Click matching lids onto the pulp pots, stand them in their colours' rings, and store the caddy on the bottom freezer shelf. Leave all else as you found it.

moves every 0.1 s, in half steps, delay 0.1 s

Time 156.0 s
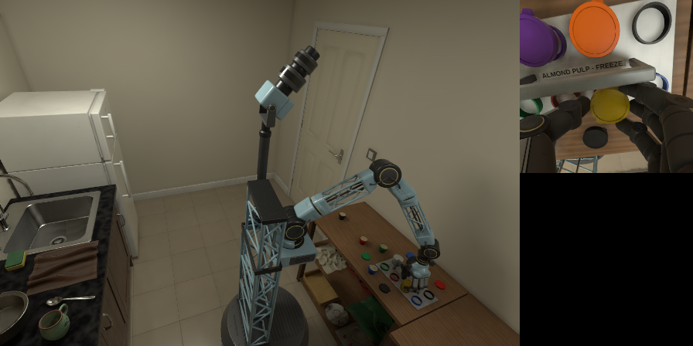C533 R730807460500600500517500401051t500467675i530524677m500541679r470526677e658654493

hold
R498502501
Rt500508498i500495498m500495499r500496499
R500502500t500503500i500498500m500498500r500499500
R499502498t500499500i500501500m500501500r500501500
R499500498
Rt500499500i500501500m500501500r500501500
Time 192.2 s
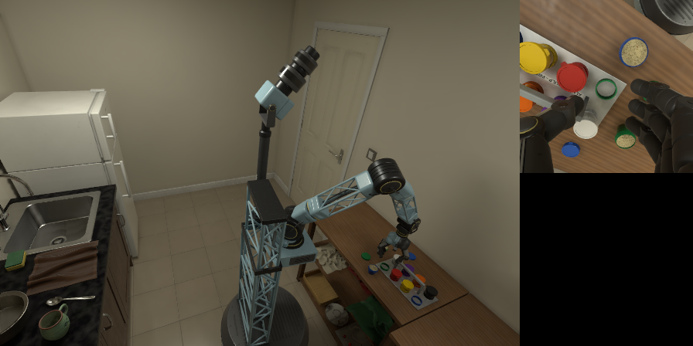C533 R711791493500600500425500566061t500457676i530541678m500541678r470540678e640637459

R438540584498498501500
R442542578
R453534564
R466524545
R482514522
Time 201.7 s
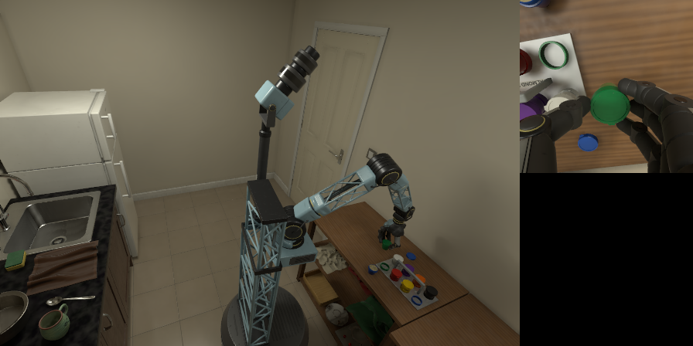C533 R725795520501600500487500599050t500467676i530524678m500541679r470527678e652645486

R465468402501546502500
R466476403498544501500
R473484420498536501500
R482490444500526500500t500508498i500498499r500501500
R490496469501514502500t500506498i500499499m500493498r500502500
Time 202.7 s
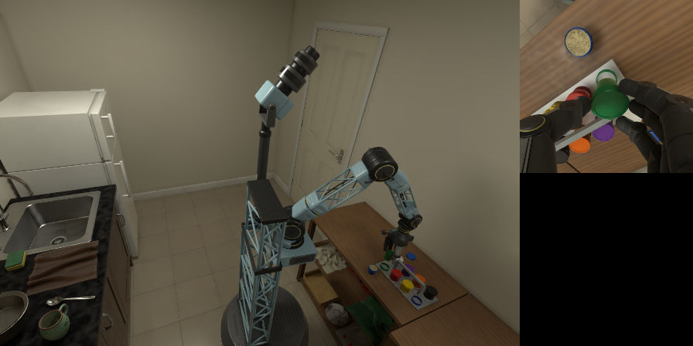C533 R716788494500600500527500596051t500468676i530525677m500542679r470525678e639634477

Ri500496499m500490498
Rm500489498r500497499
Rr500498500
R504512498t500508498r500499500
R508532498
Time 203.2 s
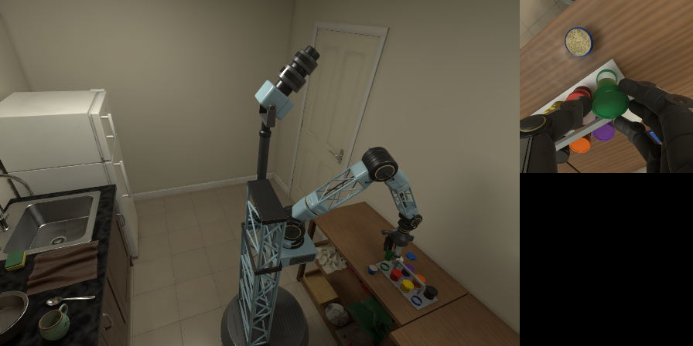C533 R716788494500600500527500596050t500469675i530524677m500542679r470523677e639634477

R512554497t500507498m500490498
R510566498i500497500r500501500
R504564498t500506498i500498500
R500552500
R499538498m500491499r500499500
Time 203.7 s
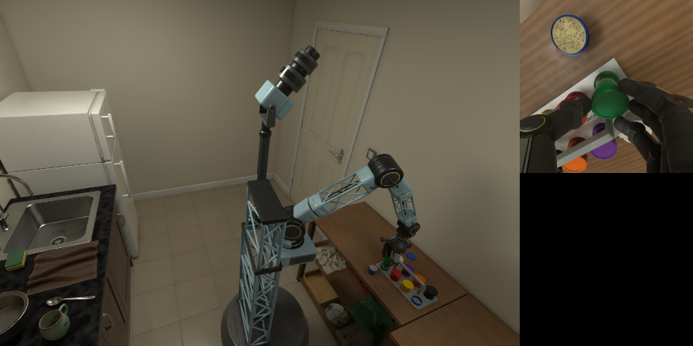C533 R718802493500600500527500596050t500468675i530524678m500541679r470523677e648642477

R496530497t500507498r500499500
R496520497t500508498i500497499
Rt500510498i500497499m500490499r500499500
Rt500511497i500496499m500489498r500498500
Ri500496499
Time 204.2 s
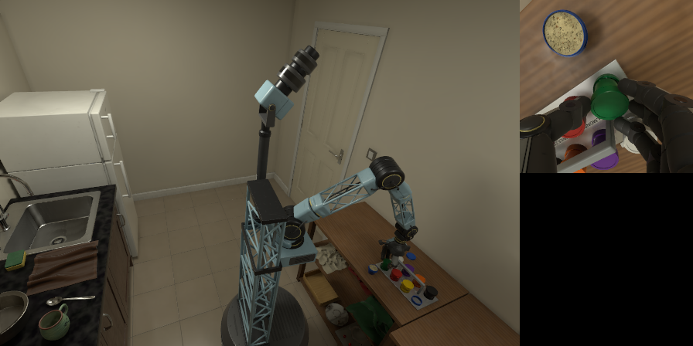C533 R718806493501600500527500596050t500468675i530523677m500541679r470523677e650644477

hold
R498510501t500506499i500498500m500495500r500499500
R496504502t500499500i500500501m500500501r500499500
R495502503i500501500m500501500r500501500
R495502503t500499500
R495500503t500499500i500501499m500501499r500502500
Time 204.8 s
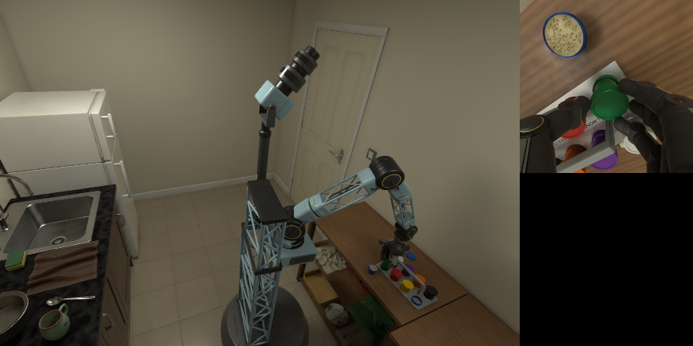C533 R717806494501600500527500596053t500466675i530524678m500543679r470523676e650644478

R495500504t500499500i500502500m500501500r500503501
Rt500495500i500506500m500505500r500507501
Rt500490500i500515500m500508500r500518501
Rt500492501i500519500m500506500r500522502
Ri500513500m500502500r500520501
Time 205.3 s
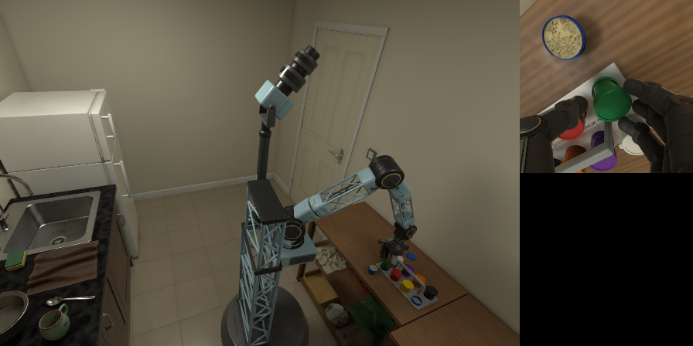C533 R717806494500600500527500596065t500460675i530534678m500548678r470533677e650644478

Ri500504501m500499500r500507501
Ri500499500m500498500r500498500
Ri500498500m500497500r500495500
R500484500m500497500
R500456500m500496500
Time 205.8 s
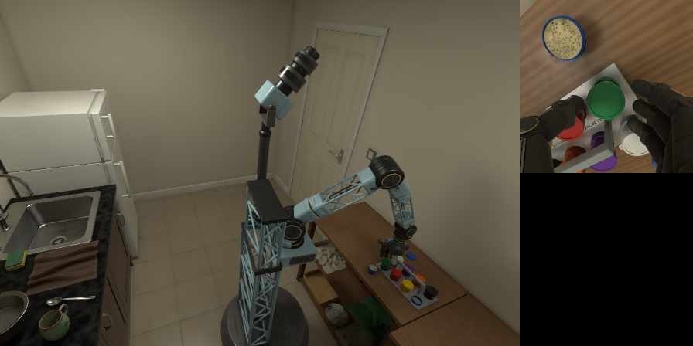C533 R716806494500600500527500596067t500457676i530542678m500547678r470542678e650644478

R512434506500498500500
R535426517500496500500m500497500
R566442528501492502500m500497500
R589470540501486502500m500497500
R604496546500486500500
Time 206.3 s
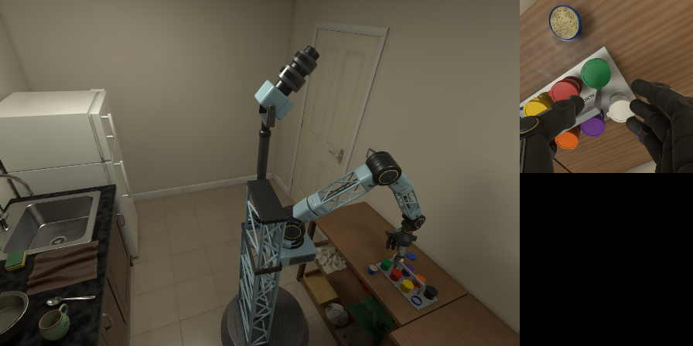C533 R726790498500600500523500597063t500457676i530542678m500543678r470542678e645639478

R607508549500488500500
R606514547500486500500
R605526544499486498500
R603538544501486497500
R599542546501486497500
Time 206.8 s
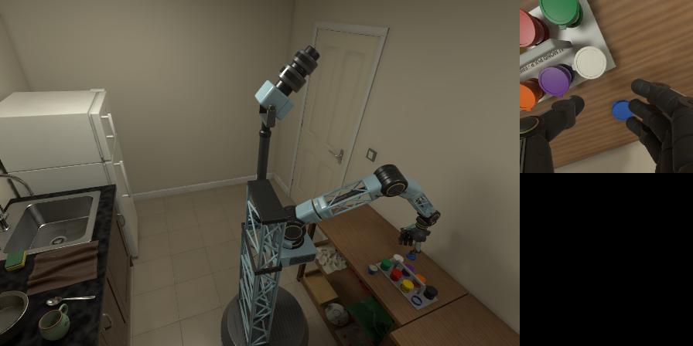C533 R754794511499600500510500599061t500457676i530542678m500542678r470542678e661657483

R588536540501488497500
R568528532499490498500
R542516518
R519508507
R504502500501498497500
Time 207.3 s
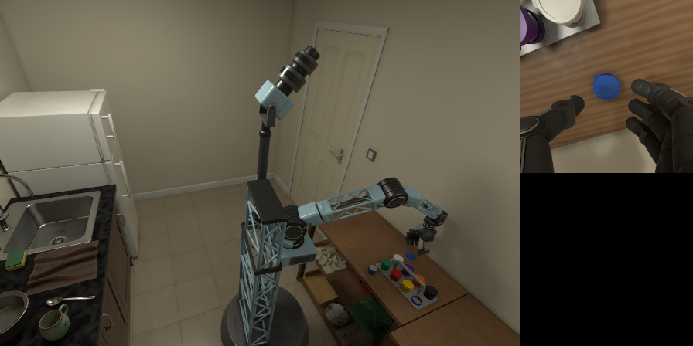C533 R772801519499600499502501600061t500457676i530542678m500542678r470542678e674678489

hold
hold
R498528501t500496500i500503500m500503500r500503500
R497554499
R497566499i500503500r500503500
